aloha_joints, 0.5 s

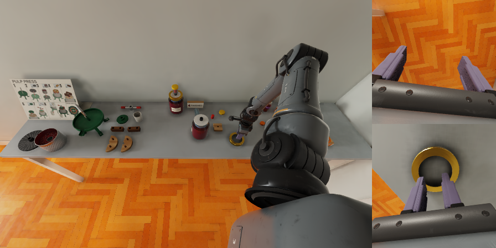R joints 28 102 -109 94 -9 7 -102, 50 -662 67, 0 0 -100, 12 -99 0, 30. L joints 25 4 5 79 43 -101 137, 564 343 150, 11 -9 -99, 8 -99 10, 94. Torso joints 551. Base. Head -68 54. Camera 188 -68 875, 22 -55 -81, -93 -38 0
[0.435, 0.073, 0.089, 1.382, 0.746, -1.770, 2.384, 1.00, 0.488, 1.784, -1.902, 1.636, -0.165, 0.125, -1.777, 0.32, 0.551, 0.000, 0.000, 0.000, -1.186, 0.940]

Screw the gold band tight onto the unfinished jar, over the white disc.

[0.435, 0.073, 0.089, 1.382, 0.746, -1.770, 2.384, 1.00, 0.481, 1.735, -1.921, 1.591, -0.136, 0.125, -1.758, 0.40, 0.551, 0.000, 0.000, 0.000, -1.185, 0.940]
